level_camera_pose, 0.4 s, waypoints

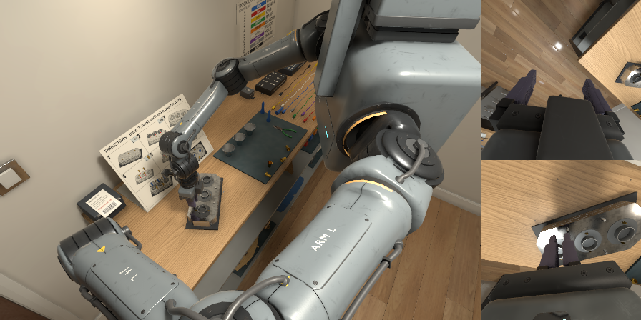R -174 869 576, 0 100 0, 17 0 99, 13. L -220 681 171, 0 100 0, 7 0 100, 94. Base. Camera 951, 0 74 67, 100 0 0
R457717394500600500517500599013 L445670293500600500507500600094 B500500500

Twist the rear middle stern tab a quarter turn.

R458718408500600500553500585013
